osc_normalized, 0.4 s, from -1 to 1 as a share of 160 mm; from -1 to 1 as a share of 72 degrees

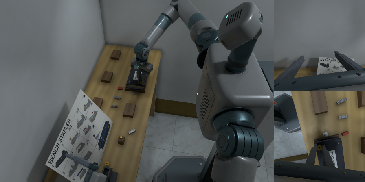R 367 -462 75, 0 0 -100, 86 -50 0, 20. L 641 280 386, 82 -49 -30, -35 -83 43, 128. Base. Camera 369 611 1203, 2 -66 -75, -100 -2 -1

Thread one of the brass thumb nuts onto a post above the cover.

[-0.001, -0.001, -0.012, 0.001, 0.000, 0.483, 0.51, 0.000, 0.000, 0.000, 0.000, 0.000, 0.000, -1.00, 0.000, 0.000, 0.000]
